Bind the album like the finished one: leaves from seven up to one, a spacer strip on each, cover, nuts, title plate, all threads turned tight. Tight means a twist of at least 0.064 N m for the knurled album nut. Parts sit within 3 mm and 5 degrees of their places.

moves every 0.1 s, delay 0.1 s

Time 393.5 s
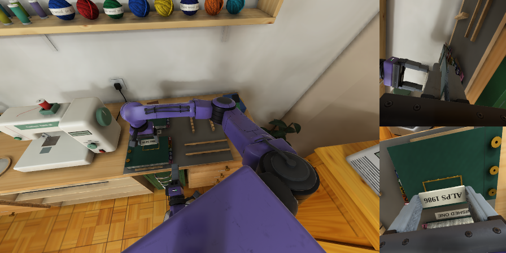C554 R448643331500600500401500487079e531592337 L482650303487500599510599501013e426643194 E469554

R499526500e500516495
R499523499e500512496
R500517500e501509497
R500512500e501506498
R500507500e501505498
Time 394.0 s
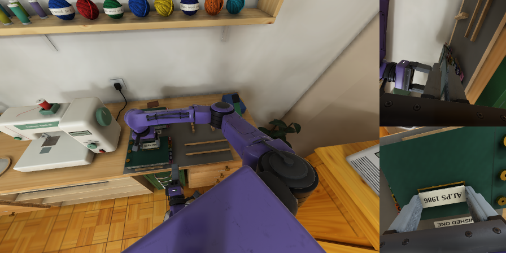C554 R447652330500600500401500488079e531597335 L482650303487500599510599501013e426643193 E469554

hold
hold
R500501500
hold
hold
R500500500500500500510 L497499496500502500527
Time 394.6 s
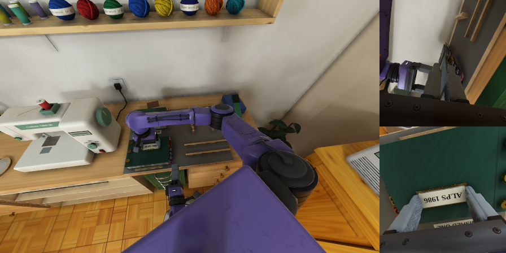C554 R447654330500600500401500488079e531599334 L482650303487500599510599501013e426643194 E469554

R500499500500500500507 L494498492500505500500
L490497486500510500500
R500498500 L486495481500514500500
R500493500 L483495478500516500500
R501485500500500500504 L482494477500517500500
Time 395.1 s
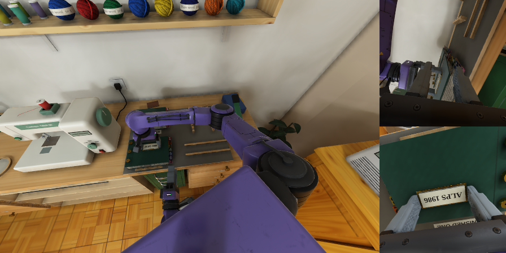C554 R447654330500600500401500488086e531598334 L479649299498500600510599500040e418640191 E469554

R503472499 L482495476500518500500
R506459498e505479508 L483495475500518500500
R514448494e510474510 L483495476500517500500
R522443490e517471511 L485495478500515500500
R530445487 L488496484500511500500
